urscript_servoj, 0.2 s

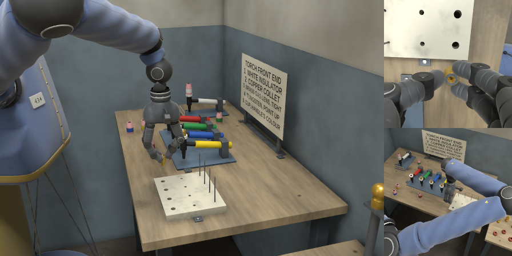R joints 127 38 -117 130 -70 19 -18, 583 -169 101, 0 0 -100, -96 -28 0, 7, tips 0 -15 176, 15 15 178, -15 15 177. Torso joints 538. Base. Camera 731 -1221 611, -5 93 -37, 100 4 -2
servoj([2.2082, 0.6709, -2.0458, 2.2653, -1.2214, 0.3395, -0.3194])
rq_move(243)
set_thumb([0.000, -0.015, 0.176])
set_index([0.015, 0.015, 0.178])
set_middle([-0.015, 0.015, 0.177])
set_torso([0.538])
set_base([0.000, 0.000, 0.0000])

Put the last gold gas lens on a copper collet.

servoj([2.2138, 0.6083, -2.0069, 2.2559, -1.2106, 0.3727, -0.5595])
rq_move(255)
set_thumb([0.000, -0.002, 0.170])
set_index([0.015, 0.004, 0.174])
set_middle([-0.015, 0.006, 0.174])
set_base([0.000, 0.000, -0.0002])
